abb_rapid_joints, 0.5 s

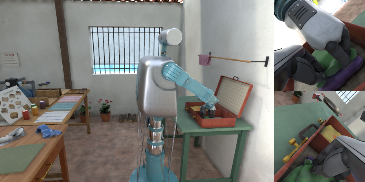R joints 60 -7 -89 40 97 -43 -59, 454 112 51, 0 0 -100, 0 100 0, 1, tips 15 34 125, 21 49 125, 5 51 125. L joints 68 13 -103 33 -44 53 87, 527 111 49, 0 0 -100, 0 100 0, 0, tips 14 -37 125, 20 -52 126, 4 -51 125. Torso joints 401. Base. Camera -260 -1191 682, 8 96 -27, 100 -8 0
T_ROB_R: MoveAbsJ [60.3,-6.7,-89.0,40.1,97.4,-42.8,-58.6], vmax, fine, tool0;
T_ROB_R: g_MoveTo 0.9;
T_ROB_R: Set_thumb [15.0,33.9,125.4];
T_ROB_R: Set_index [20.8,49.2,125.2];
T_ROB_R: Set_middle [5.1,50.5,125.4];
T_ROB_L: MoveAbsJ [68.1,12.8,-103.0,33.0,-44.5,52.5,87.1], vmax, fine, tool0;
T_ROB_L: g_MoveTo 0.0;
T_ROB_L: Set_thumb [14.4,-37.4,125.3];
T_ROB_L: Set_index [20.2,-52.3,126.0];
T_ROB_L: Set_middle [4.2,-50.7,125.2];
Set_torso [401.4];
Set_base [0.0,0.0,0.0];

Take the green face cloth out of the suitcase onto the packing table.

T_ROB_R: MoveAbsJ [63.0,-5.0,-92.3,44.8,98.7,-42.0,-54.3], vmax, fine, tool0;
T_ROB_R: g_MoveTo 0.0;
T_ROB_R: Set_thumb [18.0,65.9,111.4];
T_ROB_R: Set_index [18.8,29.1,115.2];
T_ROB_R: Set_middle [5.0,41.0,120.3];
T_ROB_L: MoveAbsJ [70.5,15.4,-104.1,39.3,-45.4,50.9,90.8], vmax, fine, tool0;
T_ROB_L: Set_thumb [18.9,-69.9,110.6];
T_ROB_L: Set_index [19.2,-32.1,116.4];
T_ROB_L: Set_middle [4.9,-41.4,119.9];
Set_torso [400.1];
Set_base [0.0,0.1,0.0];
